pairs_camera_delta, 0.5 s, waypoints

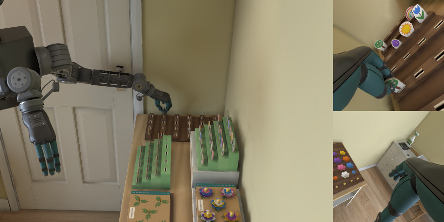R -326 129 1091, -1 85 53, 48 47 -74, 96, tips 15 -12 123, 21 106 124, 4 106 125, -13 107 122. L -11 -4 2079, 12 69 71, -99 4 13, 0, tips 15 -38 124, 24 -52 125, 6 -53 125, -10 -40 65. Base. Camera 1151, 1 -85 -53

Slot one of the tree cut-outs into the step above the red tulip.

R: position x=+0 y=+0 z=+0 | L: position x=+1 y=-38 z=-46 grip=+1 thumb thumb_x=+1 thumb_y=-10 thumb_z=-3 index index_x=-1 index_y=+5 index_z=-2 middle middle_x=-1 middle_y=+4 middle_z=-2 ring ring_x=+0 ring_y=+0 ring_z=-6 | base forward=+0 left=+0 turn_left=+0.0
